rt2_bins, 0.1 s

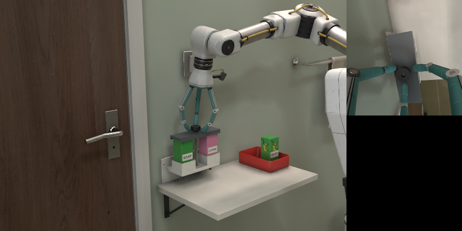R 554 145 992, 19 1 -98, -79 59 -15, 40, tips 0 -27 200, 23 14 199, -23 13 199. Camera -567 992 1351, 81 -55 -22, -57 -82 -3

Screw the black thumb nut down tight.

0 128 128 128 120 128 167 196 128 128 128 128 128 128 128 128 128
